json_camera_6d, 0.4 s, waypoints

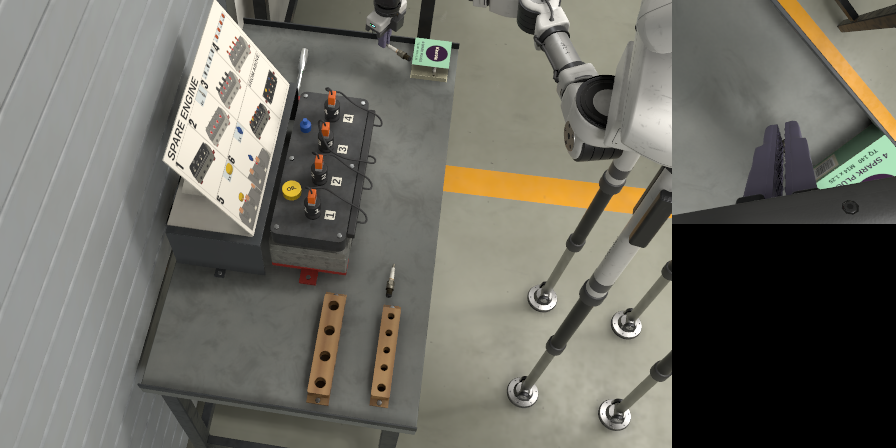R 127 -483 2113, -1 48 88, 64 -67 37, 4. Base. Camera 1681, 0 -48 -87
{"arm": {"position": [0.127, -0.483, 2.113], "rotation": [-0.771, -0.562, 0.300, 0.637, -0.674, 0.373], "gripper": 0.004}, "base": [0.000, 0.000, 0.000]}

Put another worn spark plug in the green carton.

{"arm": {"position": [0.140, -0.476, 2.107], "rotation": [-0.987, -0.144, 0.075, 0.162, -0.863, 0.478], "gripper": 0.000}, "base": [-0.001, 0.000, 0.000]}
